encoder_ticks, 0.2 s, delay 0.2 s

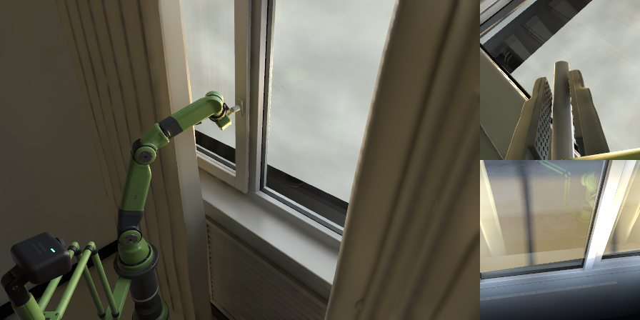R joints -20 13 53 10 107 -40, 331 295 1374, 5 76 -65, -59 55 59, 19. Camera 383 -830 1892, 2 85 -52, 100 -2 0
1820,2199,2656,2158,3269,1591,19

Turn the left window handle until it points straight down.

1755,2186,2650,1895,3186,1540,0
